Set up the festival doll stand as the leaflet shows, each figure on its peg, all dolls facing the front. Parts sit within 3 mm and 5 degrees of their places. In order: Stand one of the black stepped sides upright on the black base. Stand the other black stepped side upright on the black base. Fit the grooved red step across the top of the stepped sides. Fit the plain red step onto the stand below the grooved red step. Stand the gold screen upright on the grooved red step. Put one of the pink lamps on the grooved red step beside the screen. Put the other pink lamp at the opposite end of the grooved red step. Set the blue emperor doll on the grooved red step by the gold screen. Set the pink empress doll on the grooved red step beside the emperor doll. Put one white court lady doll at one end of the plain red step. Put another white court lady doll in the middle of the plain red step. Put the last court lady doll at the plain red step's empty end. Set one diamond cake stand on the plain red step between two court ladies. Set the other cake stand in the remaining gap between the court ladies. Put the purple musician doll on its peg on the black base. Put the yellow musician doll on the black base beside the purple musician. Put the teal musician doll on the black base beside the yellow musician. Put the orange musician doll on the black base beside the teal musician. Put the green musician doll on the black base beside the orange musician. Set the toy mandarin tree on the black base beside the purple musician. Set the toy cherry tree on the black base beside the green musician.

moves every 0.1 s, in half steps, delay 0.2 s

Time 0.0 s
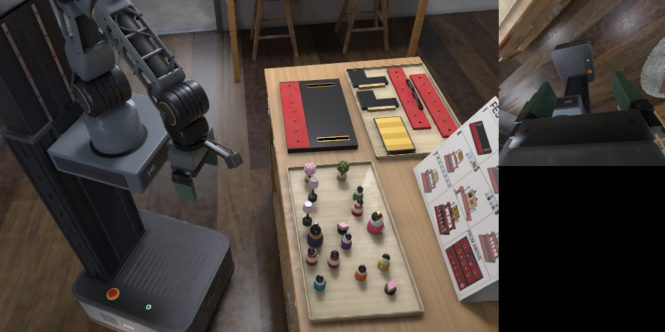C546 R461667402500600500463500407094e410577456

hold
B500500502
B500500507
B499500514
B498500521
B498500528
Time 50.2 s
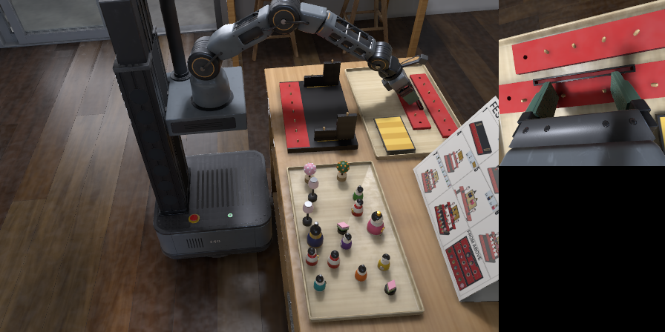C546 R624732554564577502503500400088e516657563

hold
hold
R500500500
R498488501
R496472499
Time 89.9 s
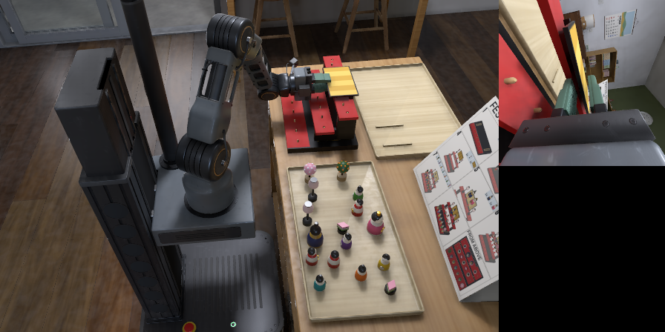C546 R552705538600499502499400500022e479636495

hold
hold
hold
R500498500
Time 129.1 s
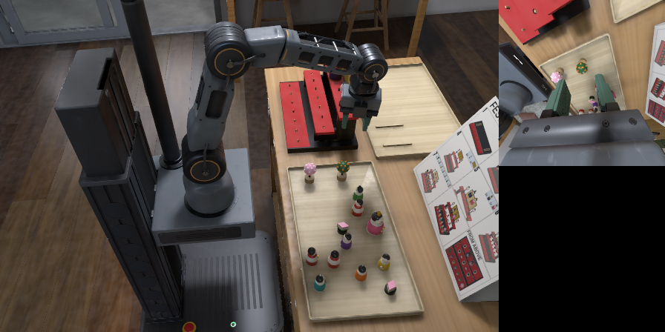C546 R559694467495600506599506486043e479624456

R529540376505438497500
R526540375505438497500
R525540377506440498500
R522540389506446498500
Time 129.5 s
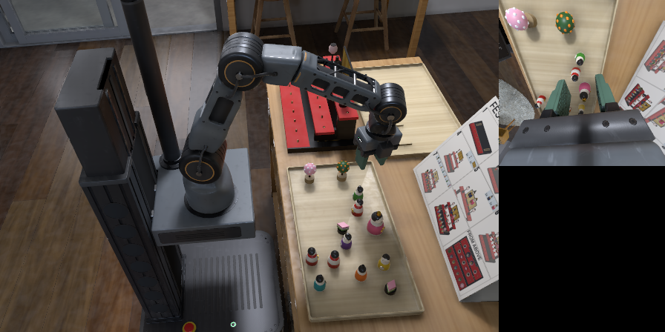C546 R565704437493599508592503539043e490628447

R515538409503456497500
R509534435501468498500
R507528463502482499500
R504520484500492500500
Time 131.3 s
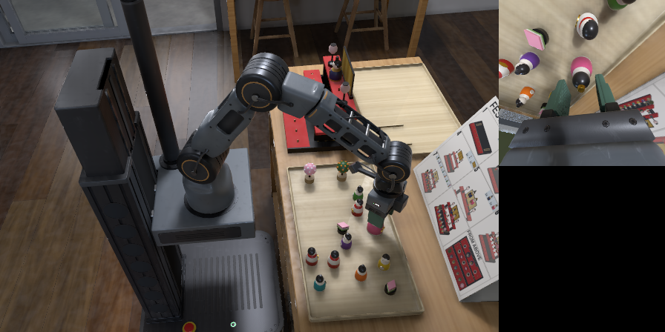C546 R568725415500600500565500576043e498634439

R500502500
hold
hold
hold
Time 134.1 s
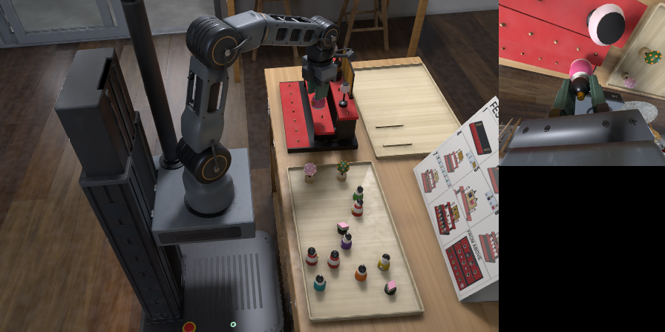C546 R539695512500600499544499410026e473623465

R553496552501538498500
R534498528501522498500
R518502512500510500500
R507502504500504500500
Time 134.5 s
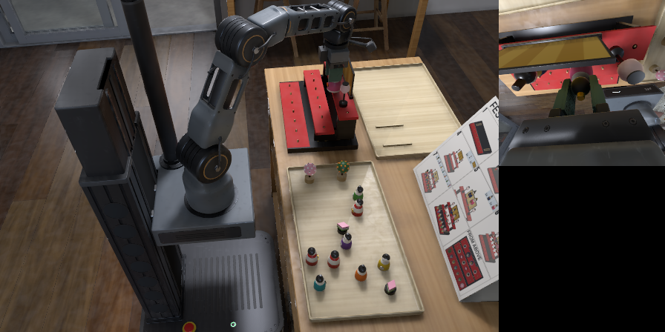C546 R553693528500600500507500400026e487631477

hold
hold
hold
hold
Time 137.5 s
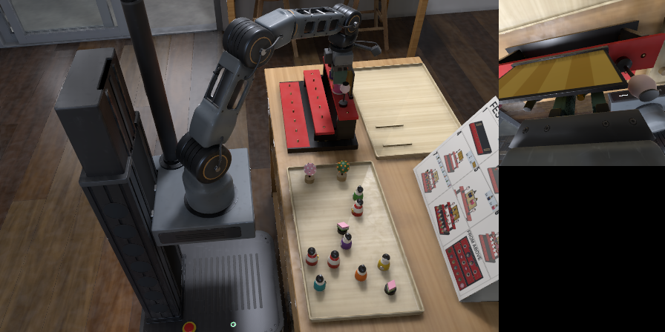C546 R556697530501600501502501400030e490633479

hold
R500494500
R500482500
R497468497
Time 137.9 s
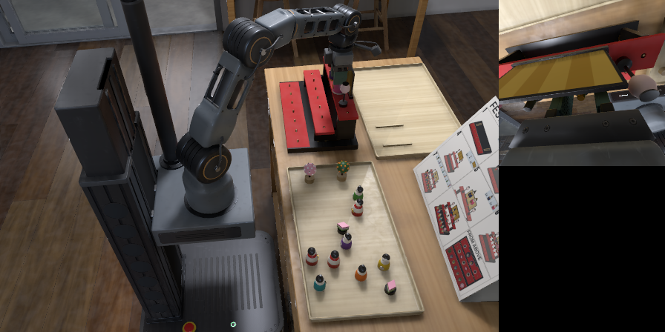C546 R556697530500600501502501400034e490633479

R494458487502498499500
R488454472501494498500
R480458447501492498500
R473470422499488498500
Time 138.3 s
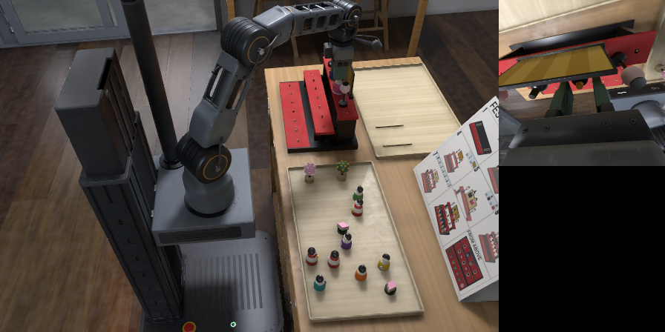C546 R556691529501600501503501400034e489632477

R474486397499484498500
R479502383501482498500
R488518377501482498500
R498530376501482496500
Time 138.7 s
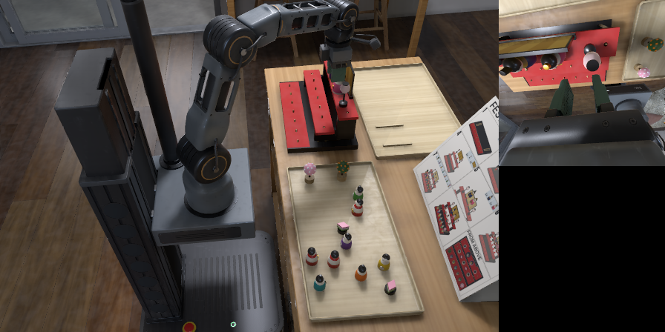C546 R551685513503600502512502401034e478625467

R508540376499482496500
R514544374499482496500
R518548375499482496500
R520548374499482496500
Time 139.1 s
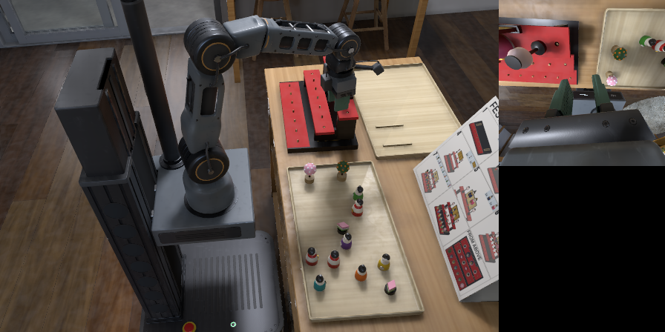C546 R550692482505600504527502404034e469621456

R522550376499480496500
R523550378499482496500
R519548379499482496500
R514548391499484496500
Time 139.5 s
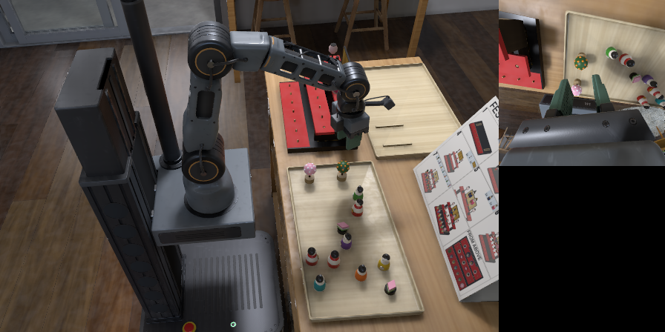C546 R554703455508600505541502409034e473622452

R509546411499488496500
R506542436499490496500
R503536464
R502526485
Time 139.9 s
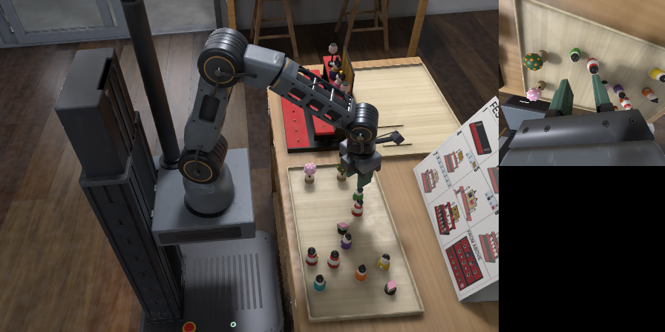C546 R557712433510599507551501414034e480624447

R501514496
hold
hold
hold
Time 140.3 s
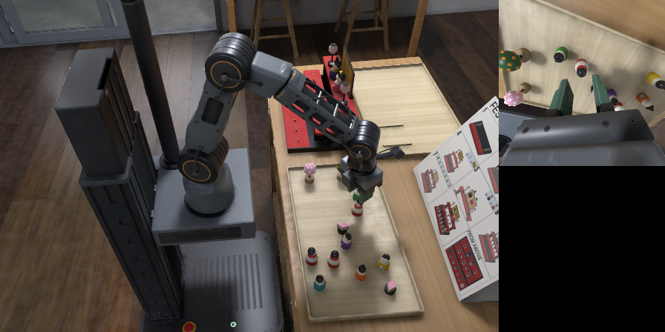C546 R557717430511599506552500415034e482625446

hold
R500502500499504498500
R500504500501512496500
R498510501504526491500
R496518501507536486500
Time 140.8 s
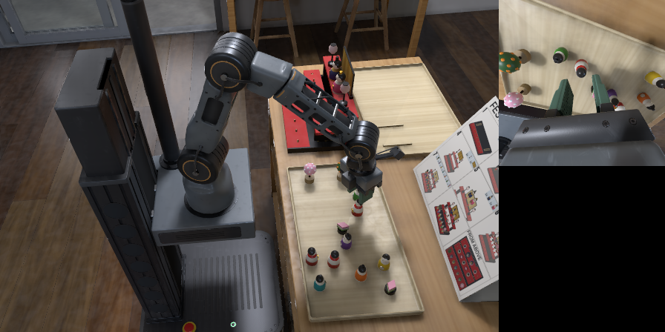C546 R557718430512599506548499412034e481625446

R499526502507534486500
R503532503504526491500
R507536502503514495500
R507536502
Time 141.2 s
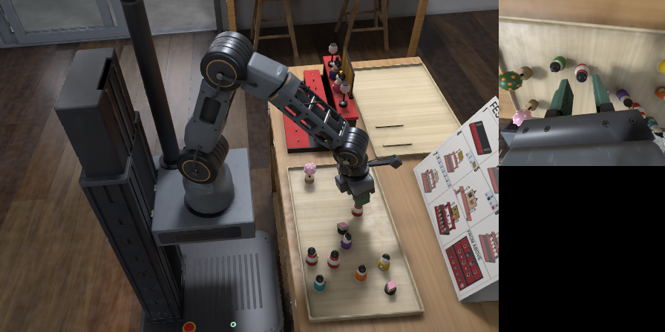C546 R557722430522597506528500404034e480624446

R506526500
R504514501500500500478
hold
R500502500
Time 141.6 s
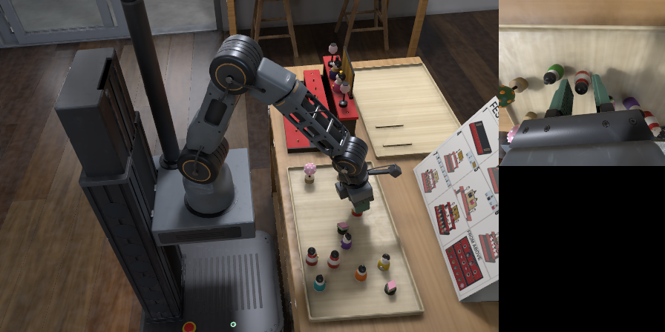C546 R559729431524597506524500403034e484626445

hold
hold
hold
R500496500
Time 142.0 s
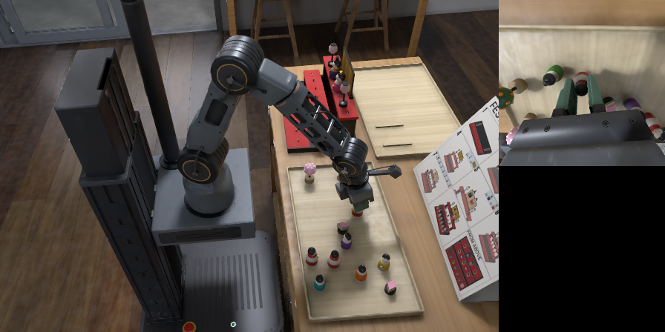C546 R559729431524597506524500403018e485626445

R499482502
R496468509500500500493
R488454526500502500504
R478446543
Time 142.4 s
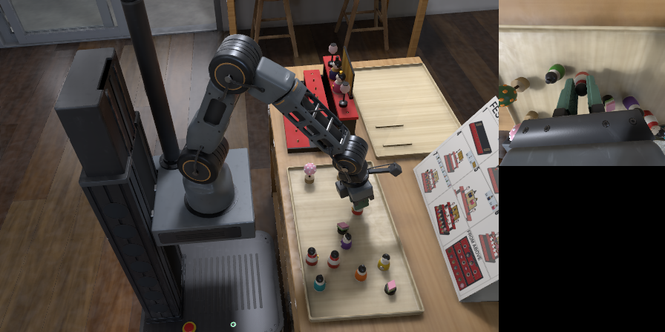C546 R558727431524597506524500403018e484625445

R467444569500502500500
R457446592501504502500
R454454608501506502500
R456464613500506500500
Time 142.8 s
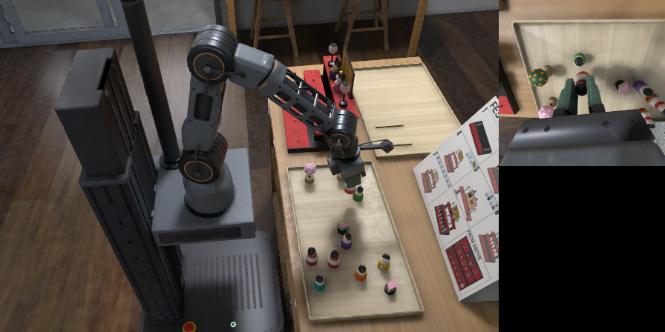C546 R553715443524597505522500402018e472622450

R461476618500506500500
R464486620502506501500
R471494622502504501500
R473496623502504499500
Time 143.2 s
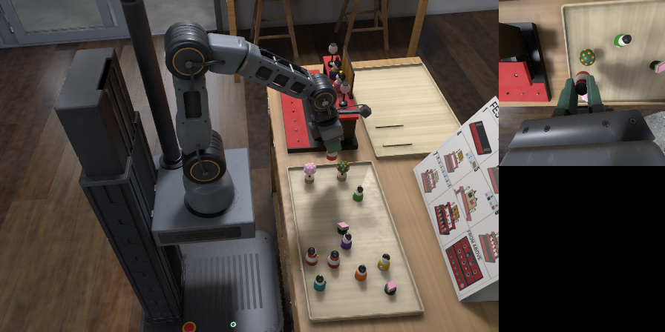C546 R543708469524597503517499401018e458620453

R478498626502506499500
R484500624502506501500
R490502625501506502500
R495502626
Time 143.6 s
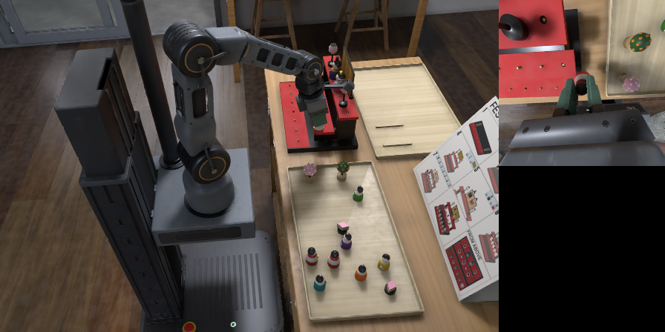C546 R538707495524597503513500401018e460620454

R499502629502504499500
R505502627502506499500
R509502626502506499500
R513504627502506499500
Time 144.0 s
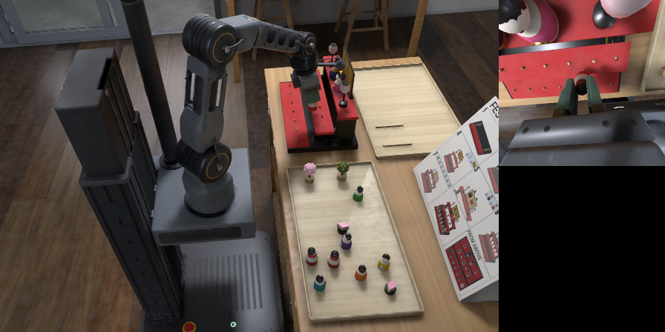C546 R537707523524597502509499400018e469622465

R519506623502506499500
R522506614500504500500
R521506594500504500500
R517508570
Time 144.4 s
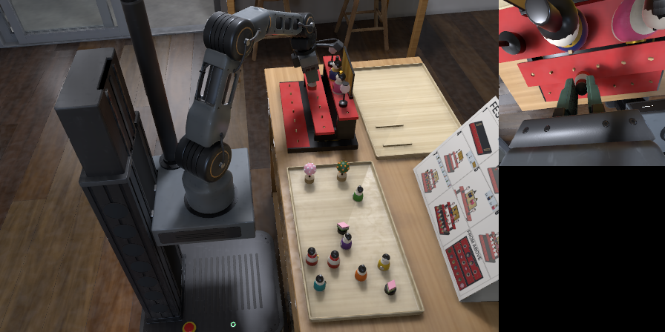C546 R540707552524597500504499400018e481633487

R511508542
R505506519
R502504508
hold
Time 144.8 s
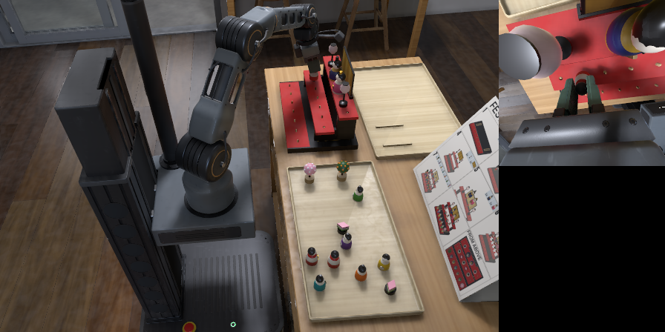C546 R542708563524597500503499400018e484639495

R502500499
hold
hold
hold
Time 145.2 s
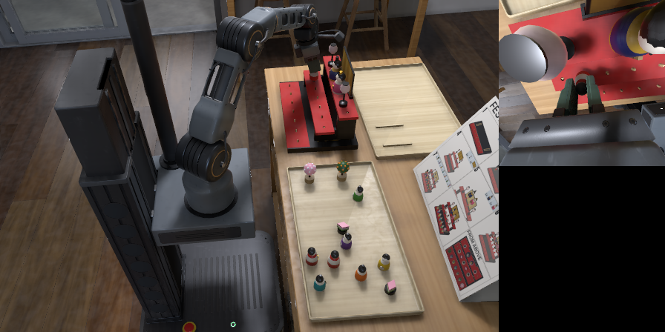C546 R543709563524597500503500400018e485639495

hold
R500500500502502501500
R500502500
R501504498502500501500
R501506498505500503500
R502506499
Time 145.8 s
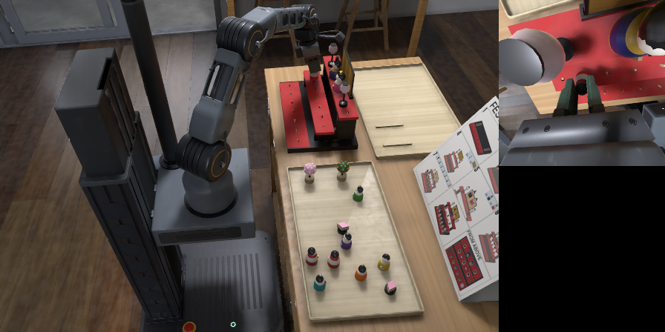C546 R543709563524597501502501400018e485639495

R500506500
R500508500
R500508500
R500508500
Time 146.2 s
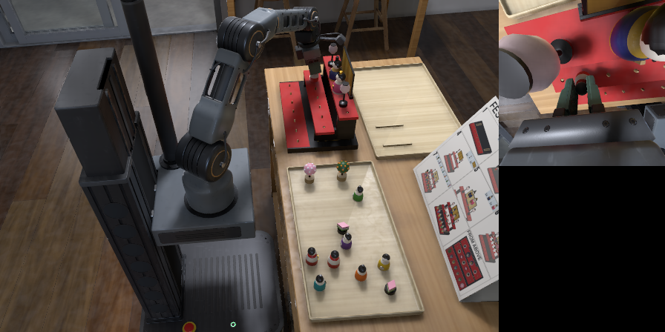C546 R543711563523597503502503400018e485639494

R500508500
R500506500
hold
hold
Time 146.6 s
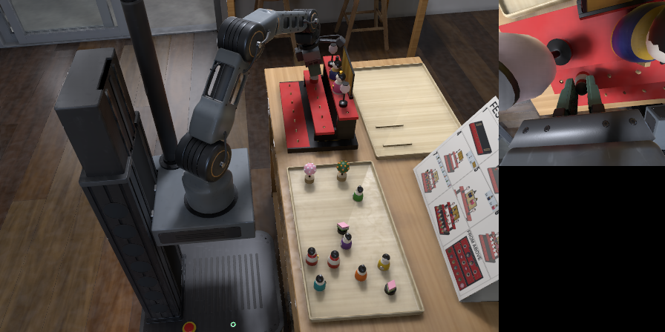C546 R543712563523597503502503400018e485639495

R500500500
hold
hold
hold
R500500500500500500510
R500500500500500500508
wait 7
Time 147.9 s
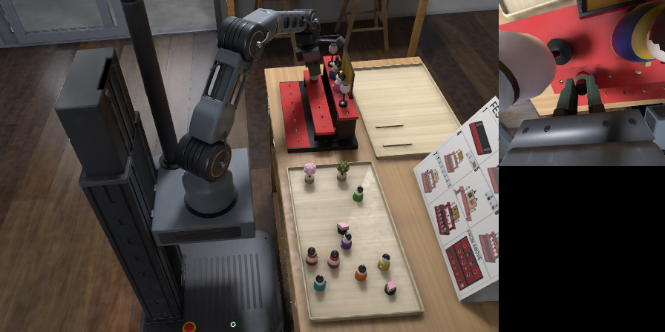C546 R543712563523597503502503400018e485639495

hold
R500496500
R500486500
R500476494500502500500
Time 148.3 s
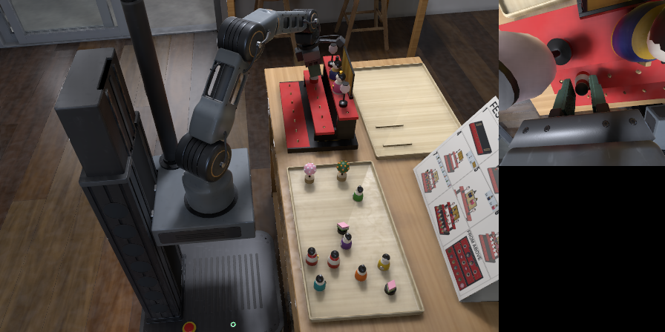C546 R543712563523597503502503400026e485639495

R500470484500504500500
R499472467502510501500
R498480440503518503500
R497490414503526505500
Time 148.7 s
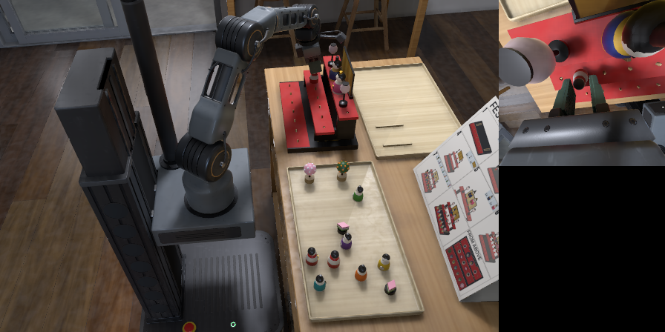C546 R543707561523597503500503400026e484638493

R496498393503532505500
R495504381503536505509
R496506377503538505500
R495508375502538508500
